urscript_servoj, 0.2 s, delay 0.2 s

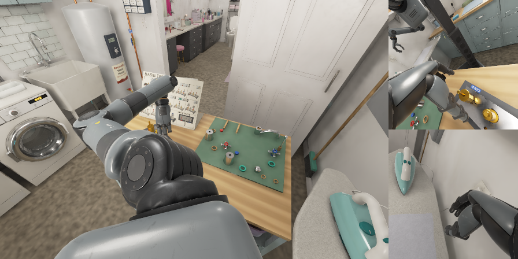R joints 12 46 -12 130 37 -86 30, 527 -238 1109, 0 0 -100, 98 18 0, 34, tips 17 21 123, 26 72 125, 6 72 125, -15 72 121. L joints -55 54 54 87 102 -115 -130, 46 642 1030, 0 0 -100, 1 100 0, 68, tips 17 12 122, 29 -103 124, 6 -44 75, -13 -40 67. Torso joints 789. Base. Head 77 43. Camera 69 81 1550, 17 72 -68, 97 -23 0
servoj([0.2100, 0.8049, -0.2137, 2.2717, 0.6384, -1.5076, 0.5193]) # right
rq_move(164) # right
set_thumb([0.017, 0.021, 0.123]) # right
set_index([0.026, 0.072, 0.125]) # right
set_middle([0.006, 0.072, 0.125]) # right
set_ring([-0.015, 0.072, 0.121]) # right
servoj([-0.9566, 0.9393, 0.9445, 1.5235, 1.7799, -2.0103, -2.2649]) # left
rq_move(73) # left
set_thumb([0.017, 0.012, 0.122]) # left
set_index([0.029, -0.103, 0.124]) # left
set_middle([0.006, -0.044, 0.075]) # left
set_ring([-0.013, -0.040, 0.067]) # left
set_torso([0.789])
set_base([0.000, 0.000, 0.0000])
set_head([1.3391, 0.7425])

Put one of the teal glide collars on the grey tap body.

rq_move(163) # right
set_thumb([0.017, 0.021, 0.124]) # right
set_index([0.026, 0.073, 0.125]) # right
set_middle([0.006, 0.072, 0.124]) # right
servoj([-0.8879, 0.8975, 0.9153, 1.6192, 1.8523, -1.8928, -1.8800]) # left
rq_move(149) # left
set_thumb([0.017, -0.011, 0.112]) # left
set_index([0.027, -0.086, 0.120]) # left
set_ring([-0.013, -0.040, 0.066]) # left
